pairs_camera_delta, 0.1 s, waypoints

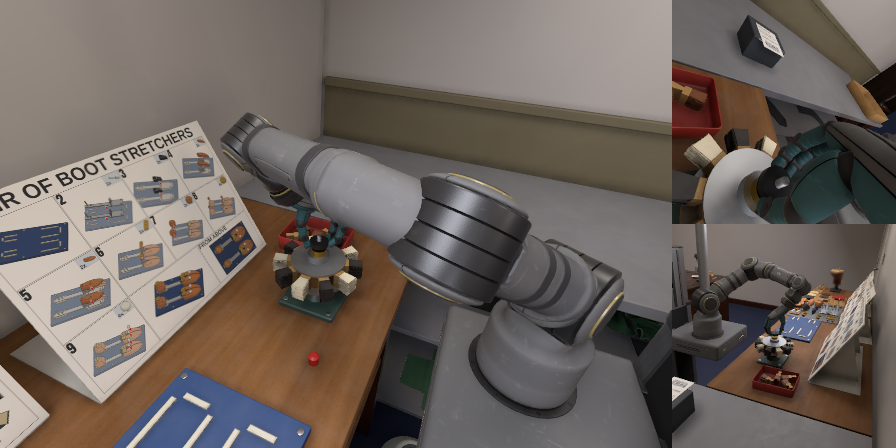R -29 29 625, -6 84 54, 95 -12 29, 27, tips 12 19 104, 20 58 105, 5 59 105. Base. Camera 486, 6 -85 -53

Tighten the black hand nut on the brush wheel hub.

rotation rx=-0.4 ry=+0.5 rz=+0.8 grip=+2 thumb thumb_x=+0 thumb_y=+0 thumb_z=+0 index index_x=+0 index_y=+3 index_z=+0 middle middle_x=+0 middle_y=+1 middle_z=+0 | base forward=+1 left=+0 turn_left=+0.0
